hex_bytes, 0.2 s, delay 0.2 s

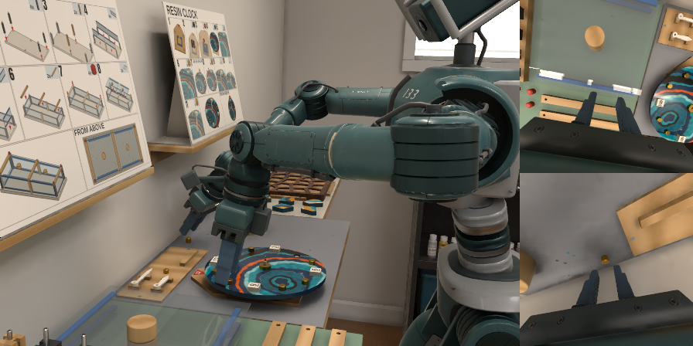R -166 442 1305, -51 82 28, -48 0 -88, 27. L -44 341 802, -20 98 5, 25 0 97, 35. Base. Camera 482, 1 22 97, 100 -2 0

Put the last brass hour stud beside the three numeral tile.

8348118437F17FF7E8C09800800800800800800ADB800800800
